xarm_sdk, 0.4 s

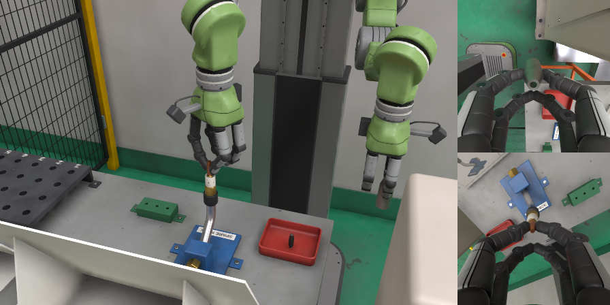R 535 -32 190, 0 0 -100, -49 -87 0, 4, tips 18 -11 145, 18 9 145, -18 5 145, -18 -5 145. L 428 246 127, 0 0 -100, 100 0 0, 19, tips 18 16 145, 18 -19 145, -18 -4 145, -18 5 145. Base. Camera 1146 204 627, -80 -28 -54, -33 95 -1
right.set_servo_cartesian([534.7, -32.0, 189.6, 179.8, 0.2, -29.5])
right.set_gripper_position(25)
right.move_thumb(18.3, -11.1, 145.5)
right.move_index(18.4, 8.7, 145.4)
right.move_middle(-18.4, 4.9, 145.3)
right.move_ring(-18.4, -5.1, 145.2)
left.set_servo_cartesian([428.4, 246.4, 126.8, -180.0, 0.0, 90.2])
left.set_gripper_position(126)
left.move_thumb(18.5, 16.1, 145.4)
left.move_index(18.4, -18.6, 145.0)
left.move_middle(-18.4, -4.2, 145.0)
left.move_ring(-18.4, 4.6, 144.8)
base.move(0.0, 0.0, 0.0)

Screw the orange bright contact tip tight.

right.set_servo_cartesian([548.1, -23.0, 189.7, 180.1, -0.2, -79.8])
right.set_gripper_position(0)
right.move_thumb(18.5, 6.4, 136.7)
right.move_index(18.4, -16.7, 131.3)
right.move_middle(-18.4, -20.4, 129.9)
right.move_ring(-18.4, 19.4, 130.3)
left.set_servo_cartesian([428.6, 246.3, 127.1, -180.0, 0.0, 90.2])
left.set_gripper_position(27)
left.move_thumb(18.5, -17.1, 126.3)
left.move_index(17.4, 29.1, 109.3)
left.move_middle(-18.4, 39.0, 106.4)
left.move_ring(-18.4, -38.5, 106.3)
base.move(0.2, 0.2, 0.0)
